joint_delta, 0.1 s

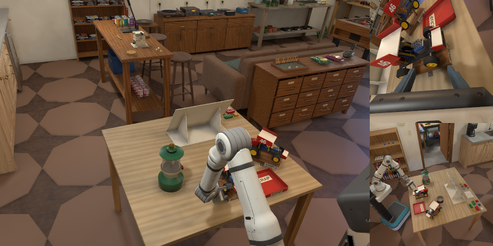R joints 45 40 126 -109 50 -150, 299 -468 110, -23 -79 -57, -55 59 -59, 70. Torso joints 533. Base. Camera 198 583 1148, 24 -81 -54, -95 -32 5

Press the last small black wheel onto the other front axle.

R452438538569506465500
